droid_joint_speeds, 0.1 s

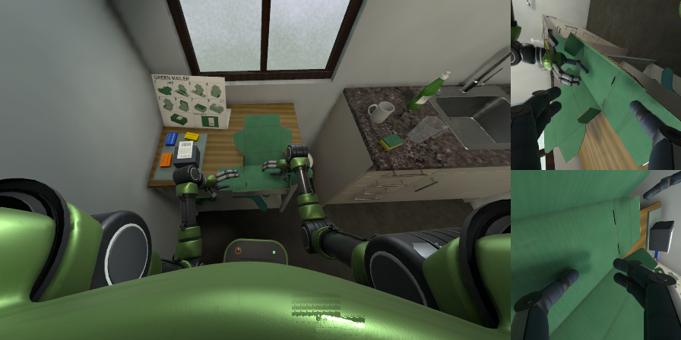R joints -8 9 86 6 -93 -75, 528 -47 40, 8 72 -69, 7 69 72, 49, tips 0 -34 145, 12 33 147, -12 33 147. L joints 12 -13 113 19 -95 -75, 436 140 97, 36 -79 -50, -21 46 -87, 98, tips 0 58 146, 12 -57 147, -12 -57 147. Torso joints 678. Base. Camera 93 5 864, 47 2 -88, 4 -100 0

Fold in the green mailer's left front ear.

[0.00, 0.00, 0.00, 0.00, 0.00, 0.00, 0.36, 0.000, 0.000, 0.000, 0.000, 0.000, 0.000, 0.000, 0.000, 0.000, -0.07, -0.19, 0.05, -0.01, 0.16, 0.01, 0.22, 0.000, 0.000, 0.000, 0.000, 0.000, 0.000, 0.000, 0.000, 0.000, 0.000, 0.000, 0.000, 0.00]
